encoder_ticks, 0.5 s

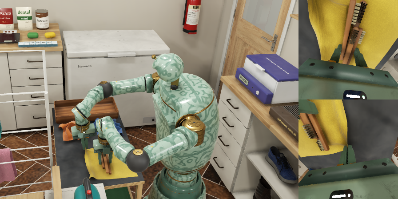R joints 96 9 -81 74 126 -121 15, 552 -20 33, -8 -1 -100, 100 1 -8, 2. L joints 101 29 -92 109 122 -107 23, 469 92 20, -1 0 -100, -100 0 1, 39. Torso joints 218. Base. Camera 712 1371 1132, -28 -82 -50, -96 28 8
3140,2151,1130,2889,3482,667,2221,2,3199,2382,1002,3286,3431,835,2315,39,218,0,0,2048

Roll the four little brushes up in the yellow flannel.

3140,2151,1130,2889,3483,667,2220,3,3196,2380,1002,3285,3426,837,2314,34,218,0,0,2048
